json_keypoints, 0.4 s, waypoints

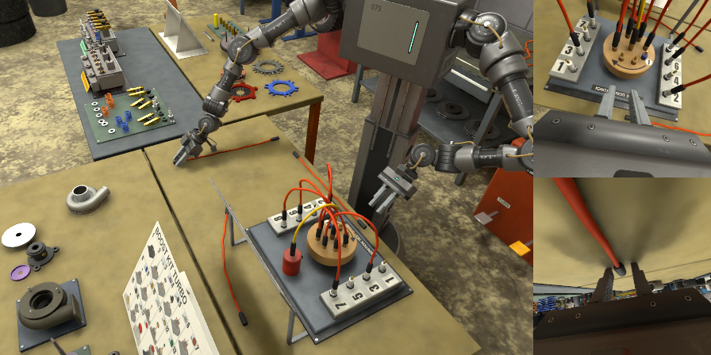R 611 -581 816, 63 -32 -71, 45 89 0, 32. L 446 216 969, 67 -22 -71, -32 -95 -1, 25. Base. Camera 1336 498 1876, -57 -47 -68, -65 76 2
{"right": {"points": [535.5, -542.7, 900.8, 599.0, -604.3, 815.8, 622.5, -558.1, 815.6]}, "left": {"points": [365.0, 242.5, 1053.5, 438.9, 195.1, 968.7, 453.0, 237.4, 969.0]}, "base": [0.0, 0.0, 0.000]}

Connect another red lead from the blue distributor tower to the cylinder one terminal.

{"right": {"points": [534.7, -543.2, 901.6, 606.1, -590.3, 816.8, 615.2, -572.5, 816.9]}, "left": {"points": [364.6, 242.6, 1053.6, 438.5, 195.2, 968.8, 452.6, 237.4, 969.2]}, "base": [0.1, 0.0, 0.000]}
